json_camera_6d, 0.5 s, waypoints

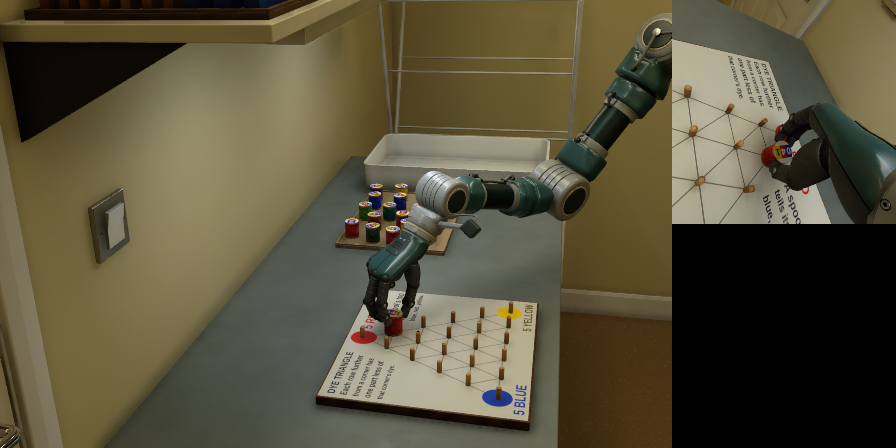R 101 155 1385, -1 94 34, -85 17 -49, 25, tips 15 27 124, 24 67 125, 6 68 125, -10 43 56, -22 42 51. Base. Camera 708, -4 -93 -37
{"arm": {"position": [0.101, 0.155, 1.385], "rotation": [0.524, 0.297, -0.798, -0.852, 0.173, -0.494], "gripper": 0.025, "thumb": [0.015, 0.027, 0.124], "index": [0.024, 0.067, 0.125], "middle": [0.006, 0.068, 0.125], "ring": [-0.010, 0.043, 0.056], "little": [-0.022, 0.042, 0.051]}, "base": [0.000, 0.000, 0.000]}

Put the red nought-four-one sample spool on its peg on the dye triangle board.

{"arm": {"position": [0.100, 0.154, 1.385], "rotation": [0.513, 0.299, -0.805, -0.858, 0.171, -0.484], "gripper": 0.028, "thumb": [0.015, 0.026, 0.124], "index": [0.024, 0.068, 0.125], "middle": [0.006, 0.069, 0.125], "ring": [-0.010, 0.043, 0.055], "little": [-0.021, 0.041, 0.051]}, "base": [0.000, 0.000, 0.000]}
